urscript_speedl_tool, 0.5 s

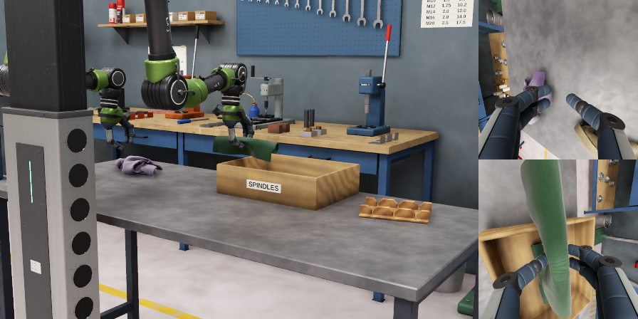R 17 288 2011, 33 84 44, 50 -55 67, 23, tips 0 -20 145, 12 20 147, -12 20 147. L -406 311 2108, 30 87 40, -52 50 -69, 23, tips 0 21 145, 12 -19 147, -12 -19 147. Base. Camera 458, 0 17 99, 100 0 0

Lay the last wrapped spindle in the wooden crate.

speedl(in_tool([0.000, 0.000, 0.001, 0.00, 0.00, 0.00]), a=5) # right
rq_move(239) # right
set_thumb([0.000, 0.000, 0.000]) # right
set_index([0.000, 0.000, 0.000]) # right
set_middle([0.000, 0.000, 0.000]) # right
speedl(in_tool([0.000, -0.001, 0.001, 0.00, 0.00, 0.00]), a=5) # left
rq_move(207) # left
set_thumb([0.000, 0.000, 0.000]) # left
set_index([0.000, 0.000, 0.000]) # left
set_middle([0.000, 0.000, 0.000]) # left
set_base([0.008, -0.037, 0.000])
